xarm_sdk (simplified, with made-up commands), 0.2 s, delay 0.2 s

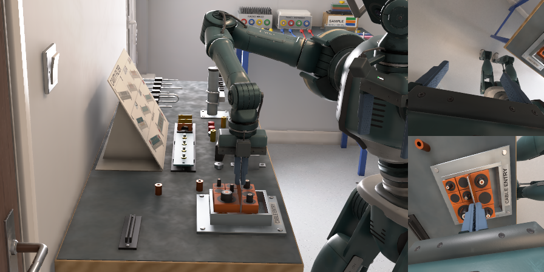R 347 -120 100, -2 -4 -100, -94 34 0, 2. L 283 305 346, 0 0 -100, 0 -100 0, 110. Base. Camera 931 1109 696, -35 -87 -34, -93 36 3
right.set_servo_cartesian([347.3, -120.1, 100.1, 179.8, -2.6, -109.9])
right.set_gripper_position(18)
left.set_servo_cartesian([283.2, 305.3, 345.8, -180.0, 0.0, 0.0])
left.set_gripper_position(850)
base.move(0.0, 0.0, 0.0)

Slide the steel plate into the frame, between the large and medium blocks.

right.set_servo_cartesian([345.4, -123.3, 90.9, 179.9, -0.3, -109.8])
right.set_gripper_position(0)
left.set_servo_cartesian([283.3, 305.4, 345.7, -180.0, 0.0, 0.0])
